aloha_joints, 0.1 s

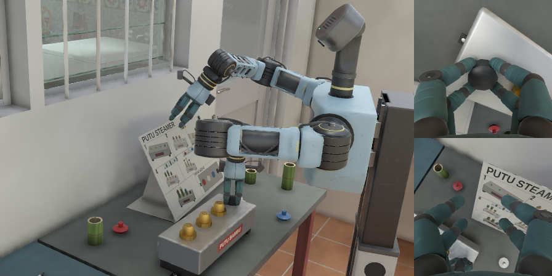R joints 97 38 -79 110 -110 85 -30, 534 -78 346, 55 13 -82, 22 -98 0, 46, tips 19 -31 131, 19 31 131, -19 31 131, -19 -31 131. L joints 89 11 -105 109 -96 76 -159, 333 -34 117, 1 0 -100, -21 98 0, 17, tips 19 16 130, 19 -17 130, -19 -16 131, -19 16 130. Torso joints 738. Base. Camera 119 1395 826, 20 -92 -33, -97 -23 7
[1.560, 0.192, -1.837, 1.899, -1.678, 1.324, -2.776, 0.15, 0.019, 0.016, 0.130, 0.019, -0.017, 0.130, -0.019, -0.016, 0.131, -0.019, 0.016, 0.130, 1.691, 0.662, -1.380, 1.928, -1.911, 1.479, -0.532, 0.42, 0.019, -0.031, 0.131, 0.019, 0.031, 0.131, -0.019, 0.031, 0.131, -0.019, -0.031, 0.131, 0.738, 0.000, 0.000, 0.000]

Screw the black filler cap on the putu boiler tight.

[1.561, 0.191, -1.833, 1.899, -1.675, 1.328, -2.768, 0.04, 0.019, 0.017, 0.130, 0.019, -0.018, 0.130, -0.019, -0.017, 0.131, -0.019, 0.017, 0.130, 1.691, 0.661, -1.380, 1.928, -1.912, 1.478, -0.531, 0.41, 0.019, -0.031, 0.131, 0.019, 0.031, 0.131, -0.019, 0.031, 0.131, -0.019, -0.031, 0.131, 0.738, 0.000, 0.000, 0.000]
